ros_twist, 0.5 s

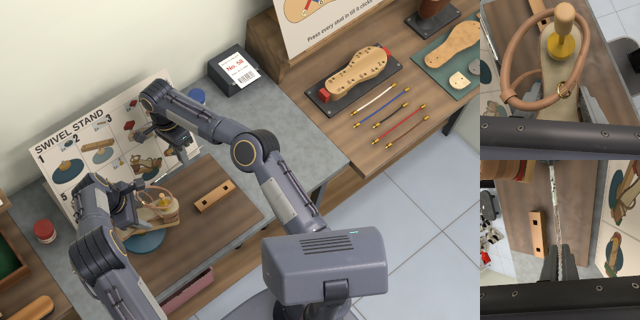R 605 -169 929, -39 -4 -92, 92 7 -39, 4. L 528 10 926, -21 -46 -86, -90 43 0, 52. Base. Camera -161 325 2590, 35 -32 -88, -62 -78 4

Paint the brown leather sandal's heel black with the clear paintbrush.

right_twist: {linear: {x: -0.054, y: 0.018, z: 0.020}, angular: {x: 0.04, y: -0.45, z: 0.04}}
right_gripper: {position: 0.000}
left_twist: {linear: {x: -0.001, y: 0.000, z: 0.000}, angular: {x: 0.00, y: 0.00, z: 0.00}}
left_gripper: {position: 0.032}
cmd_vel: {linear: {x: 0.000, y: 0.000}, angular: {z: 0.000}}
